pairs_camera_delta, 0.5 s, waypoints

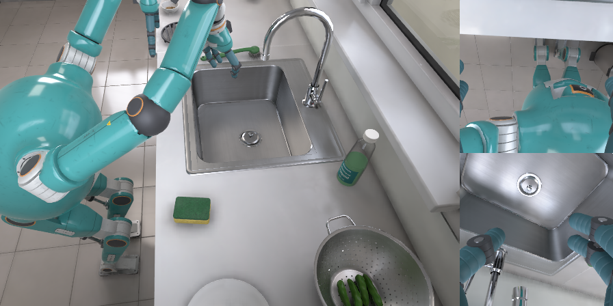R -14 -249 917, 16 45 88, -68 -60 43, 59, tips 0 -38 145, 12 38 147, -12 38 147. L -228 -344 935, -10 62 78, 13 78 -61, 126, tips 0 75 145, 12 -74 147, -12 -74 147. Camera 1703, 3 -62 -79

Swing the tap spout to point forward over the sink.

done
